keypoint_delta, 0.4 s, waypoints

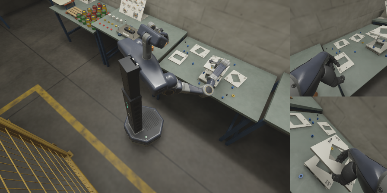R 677 1094 1001, 2 100 3, 41 -3 91, 40, tips 15 17 124, 24 69 126, 6 75 125, -10 43 56, -22 42 51. L 211 1014 1300, 27 91 -32, -76 0 -65, 19, tips 15 -23 125, 15 -70 126, 6 -43 74, -10 -41 66, -21 -39 59. Base. Camera 2105, 0 84 54, 100 0 0

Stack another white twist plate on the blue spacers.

R499553500507499514495500487t504532492i498483495m500485495r500500500l500500500 L500500500t500501500i500500500m500500500r500500500l501500500 B500500500
